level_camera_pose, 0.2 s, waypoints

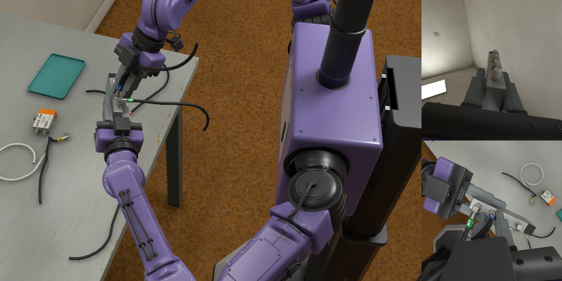R -159 900 858, -44 86 -27, -71 -15 69, 15. L -179 939 854, -20 -1 98, -95 -26 -20, 24. Camera 2049, 3 78 63, 100 -4 0
R460725464456586473429485569015 L455735464480499598405474480024

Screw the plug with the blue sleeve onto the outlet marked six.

R459725465467588466408478532025 L455735464480499598405474480000
